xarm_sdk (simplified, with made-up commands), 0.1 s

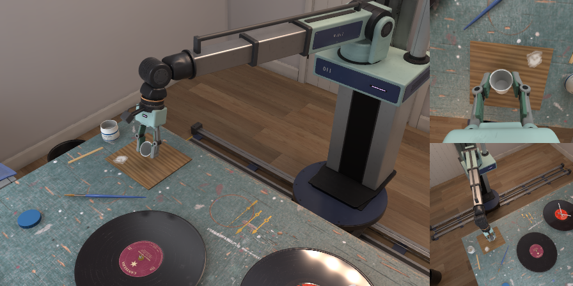R 910 -189 55, 31 5 -95, 14 -99 0, 41. Camera 1501 663 879, -56 -55 -62, -68 73 -3
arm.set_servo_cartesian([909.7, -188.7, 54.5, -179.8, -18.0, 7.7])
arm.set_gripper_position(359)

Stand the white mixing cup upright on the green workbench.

arm.set_servo_cartesian([905.0, -152.9, 59.5, -179.8, -35.7, 14.3])
arm.set_gripper_position(319)
